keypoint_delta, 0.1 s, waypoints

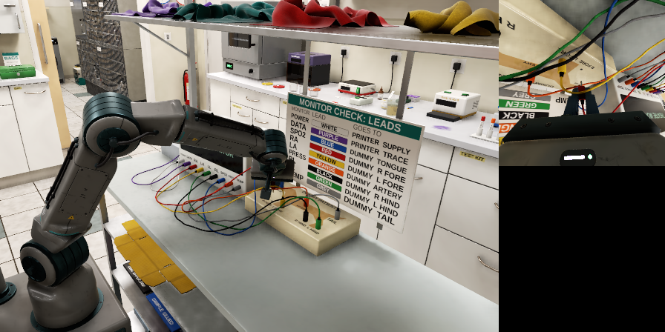R 74 469 951, 9 74 66, -99 0 14, 12. Base. Camera 1437, 0 40 92, 100 -1 0

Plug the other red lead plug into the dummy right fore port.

R496516495492493509515493506 B500500500
